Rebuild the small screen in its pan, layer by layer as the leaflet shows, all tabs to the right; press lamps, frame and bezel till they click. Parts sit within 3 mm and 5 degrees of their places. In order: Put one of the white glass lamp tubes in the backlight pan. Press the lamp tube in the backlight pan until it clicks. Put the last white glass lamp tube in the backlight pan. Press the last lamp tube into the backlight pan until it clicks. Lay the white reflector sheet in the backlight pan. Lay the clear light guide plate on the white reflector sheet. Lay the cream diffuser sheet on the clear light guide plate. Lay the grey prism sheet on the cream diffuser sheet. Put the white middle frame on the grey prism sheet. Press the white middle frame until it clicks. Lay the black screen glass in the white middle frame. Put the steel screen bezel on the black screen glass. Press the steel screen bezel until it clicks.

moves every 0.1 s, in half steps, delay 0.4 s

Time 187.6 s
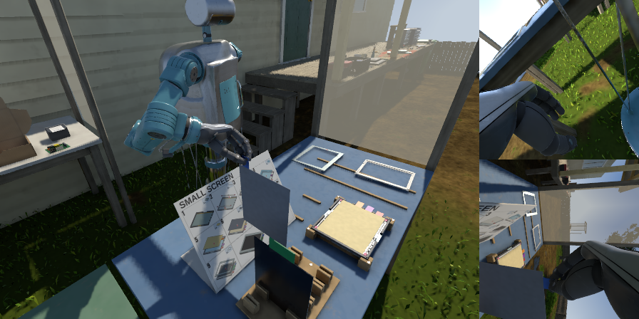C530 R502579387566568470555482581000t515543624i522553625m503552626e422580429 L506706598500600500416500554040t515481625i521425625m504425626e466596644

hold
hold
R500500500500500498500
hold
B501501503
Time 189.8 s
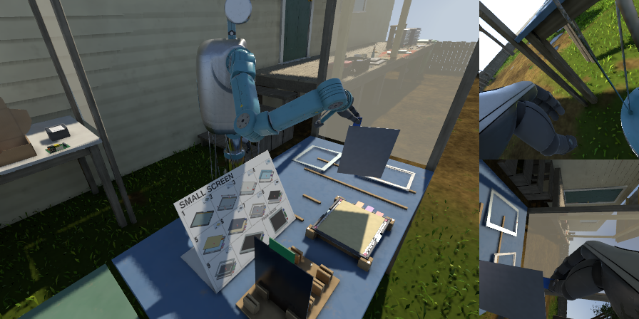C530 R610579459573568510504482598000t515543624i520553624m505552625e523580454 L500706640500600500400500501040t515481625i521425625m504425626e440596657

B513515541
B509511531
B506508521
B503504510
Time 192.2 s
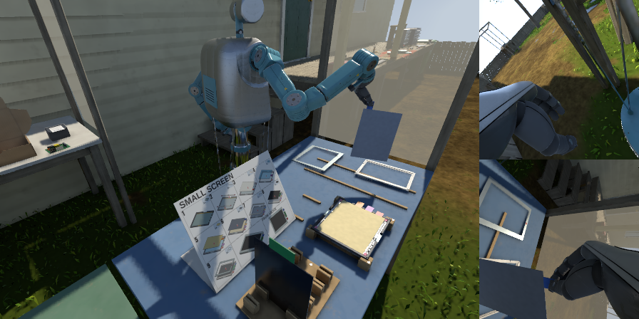C530 R637584500557580483497523597000t515543624i520553624m505552625e553573476 L488706658500600500404500473040t515481625i521425625m504425626e427596658

R465546431468516512500
R465550431468516512500
R466556433468516512500
R468562437468516512500
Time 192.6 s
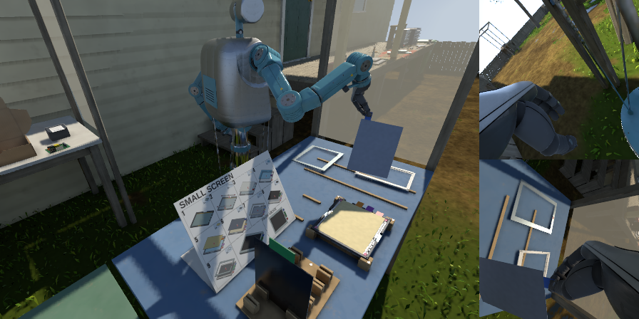C530 R629591485548577458506545589000t516543624i520553624m505552625e546574475 L488706658500600500404500473040t515481625i521425625m504425626e427596658

R469566439467516510500
R472572444467516510500
R474580448469516510500
R480586455470516512500
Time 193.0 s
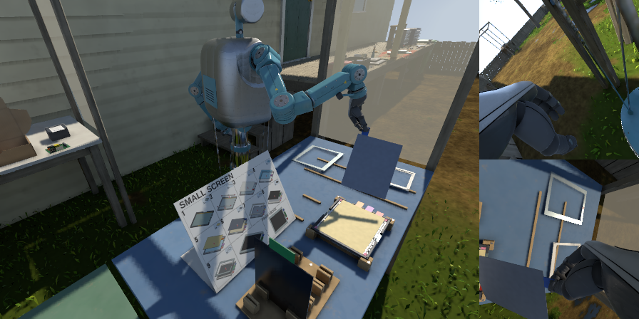C530 R621602469535568436511565575000t516543624i520553624m505552625e539575474 L488706658500600500404500473040t515481625i521425625m504425626e427596658

R481590463468516512500
R487596472467516510500
R490600479469516510500
R496588487475512509500
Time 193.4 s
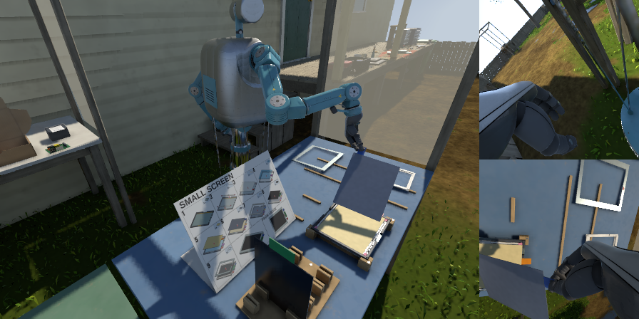C530 R615618457521553418513582556000t516543624i520553624m505551625e536576474 L488706658500600500404500473040t515481625i521425625m504425626e427596658

R499566494483508505500i499477488m500487493
R502536498490504502500
R500512500
hold
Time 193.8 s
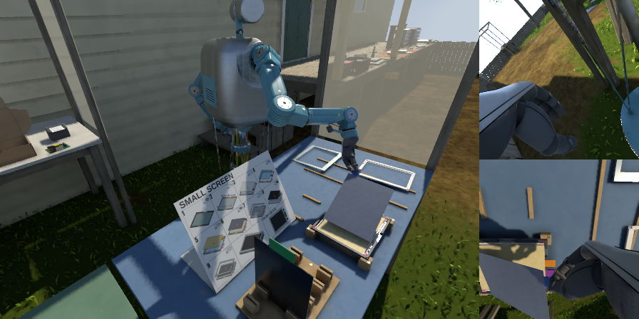C530 R612637450507534406511593534000t516543624i520553624m505551625e543580477 L488706658500600500404500473040t515481625i521425625m504425626e427596658

hold
hold
hold
R500500500
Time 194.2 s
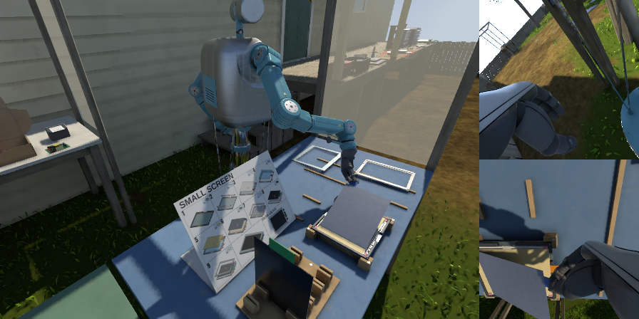C530 R612644449504527404511596528000t516543624i521553625m504551625e545582479 L488706658500600500404500473040t515481625i521425625m504425626e427596658

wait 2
R497516496493502507500
R497532494486504513500
R499536496484504513500
R500532498488502510500
R500528498491500506500
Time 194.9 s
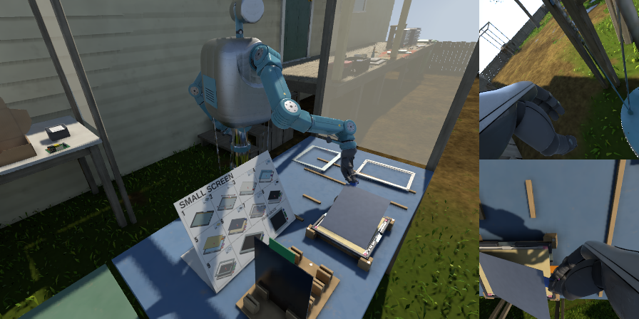C530 R611644449504527404510596527000t516543624i521553625m504551625e546583480 L488706658500600500404500473040t515481625i521425625m504425626e427596658

R500526500
R500532502504498499500
R500538500509498496500
R498540500513498494500
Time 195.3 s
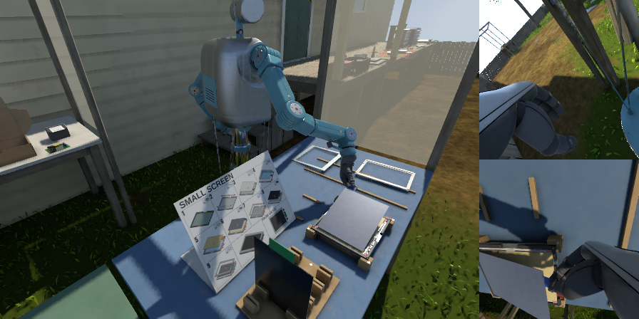C530 R611651448499517402502598517000t516543624i521553625m504551625e552587485 L488706658500600500404500473040t515481625i521425625m504425626e427596658

R498538500515498493500
R500524500511498496500
hold
hold
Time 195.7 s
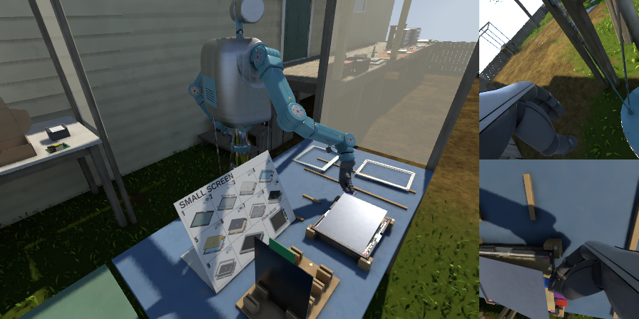C530 R611658448501520402503598520000t516543624i521552625m504552625e552589487 L488706658500600500404500473040t515481625i521425625m504425626e427596658

hold
R500504500498498500500
R500510500496498503500
R500512500496500503500
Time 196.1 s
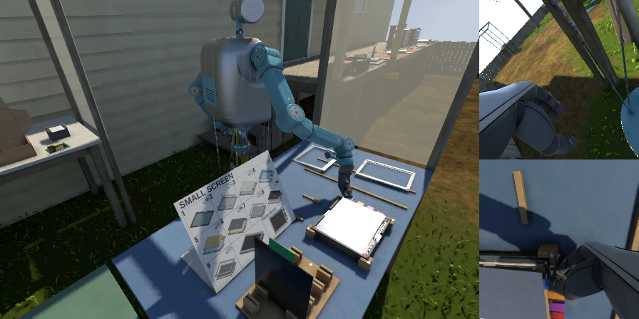C530 R611663448502526404505596526000t515543624i521552625m504553626e551590487 L488706658500600500404500473040t515481625i521425625m504425626e427596658

R500512500496500503500
R500512500496500503500
R500510500496500503500t504527487i498483492m501489494
R500506500498500502500t501510497i499494498m500496498
Rt500499500i499501500m500501500
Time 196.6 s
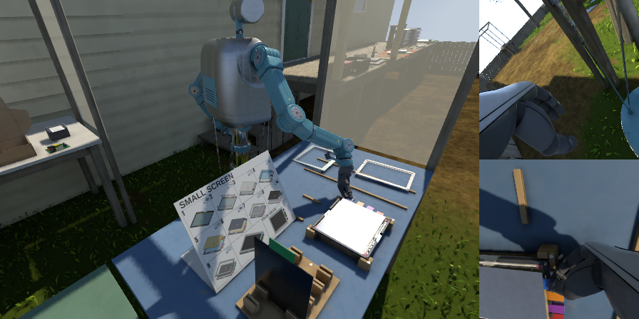C530 R611664448502524403504597524000t515543624i521552625m504553626e553591489 L488706658500600500404500473040t515481625i521425625m504425626e427596658

Ri499502500
Rt500499499i500502499m500502499
Rt500499500i500502500m500502500
Rt500495500i500506500m500506500
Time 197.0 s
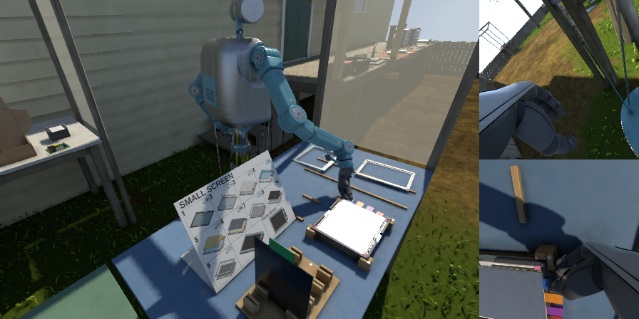C530 R612666448502522402502598522000t516541625i522552625m504553626e554592491 L488706658500600500404500473040t515481625i521425625m504425626e427596658

Rt500494500i500507501m500504500
Ri500509501
Rt500498500i500507501
R500500502
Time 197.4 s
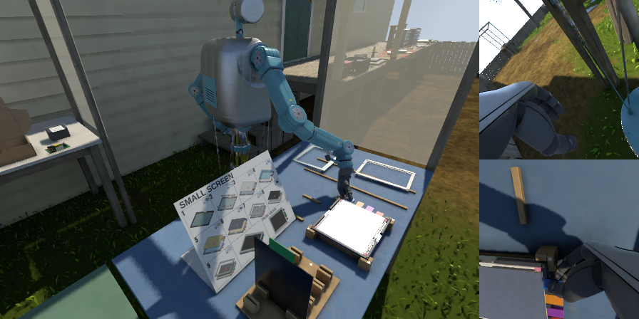C530 R611666448502522402502598522001t515540624i521555624m504556626e554592491 L488706658500600500404500473040t515481625i521425625m504425626e427596658

R510500510
R520500521
R525494524i500497500
R522484522i500494500
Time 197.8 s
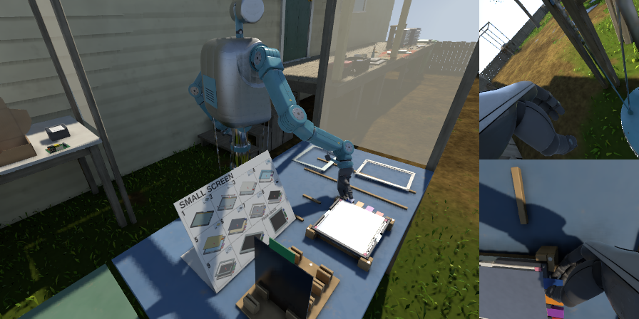C530 R611666448502522402502598522012t515534624i521564625m504559626e554592491 L488706658500600500404500473040t515481625i521425625m504425626e427596658

R517456517
R512432512
R508426509
R507436507
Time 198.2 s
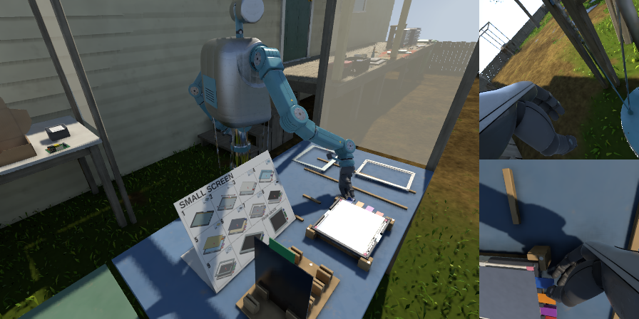C530 R615665452502522402502598522012t515534624i521564626m504559626e557593493 L488706658500600500404500473040t515481625i521425625m504425626e427596658

R505462503
hold
hold
R500500500
